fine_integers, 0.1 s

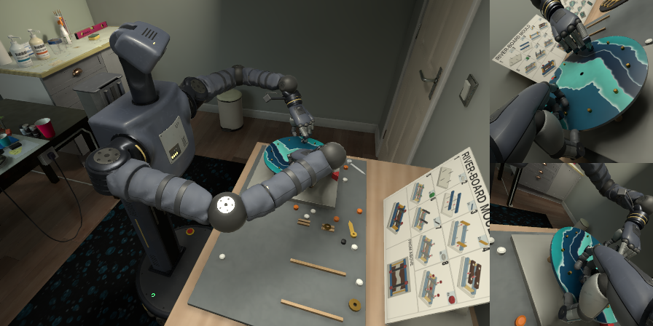R 520 81 101, -10 13 -99, -64 75 16, 28, tips 16 18 106, 16 77 108, 6 44 74, -10 40 66, -21 39 60. L 493 279 102, 11 -12 -99, -64 75 -16, 27, tips 16 -18 106, 16 -76 107, 6 -44 74, -10 -40 66, -21 -39 59. Base. Camera 609 -623 742, -28 72 -64, 95 32 -5
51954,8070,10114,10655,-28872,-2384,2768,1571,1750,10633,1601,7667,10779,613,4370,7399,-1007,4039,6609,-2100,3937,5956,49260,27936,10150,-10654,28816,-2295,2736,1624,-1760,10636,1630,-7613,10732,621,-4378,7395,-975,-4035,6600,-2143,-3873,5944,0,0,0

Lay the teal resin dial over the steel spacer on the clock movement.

51753,8688,9277,10946,-28826,-2428,1239,1195,2189,10376,1584,7669,10782,615,4371,7410,-1018,4042,6546,-2066,3939,5964,49102,27461,9301,-10772,28686,-2342,2394,1860,-1912,10350,1625,-7624,10735,622,-4391,7377,-977,-4038,6601,-2098,-3914,5922,7,0,-2
